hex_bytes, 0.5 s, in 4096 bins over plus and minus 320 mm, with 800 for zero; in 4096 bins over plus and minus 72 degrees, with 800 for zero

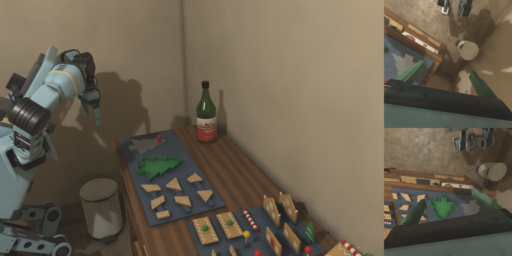R -427 549 1269, 0 100 0, -63 0 78, 110. L -538 608 1624, 1 100 0, -63 0 77, 110. Base. Camera 855, -1 43 90, 100 3 0

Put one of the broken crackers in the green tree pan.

800800800800800800000800800800800800800000AB875A819
